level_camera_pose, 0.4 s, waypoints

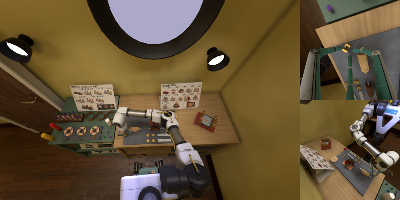R -231 1115 357, 0 100 0, 70 0 72, 32, tips 0 -35 199, 14 8 199, -13 8 199. Base. Camera 1184, 0 84 54, 100 0 0
R442779339500600500570500572032t500500500i500500500m500500500 B500500500

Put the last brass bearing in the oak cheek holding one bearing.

R442791339500600500570500571032t500499500
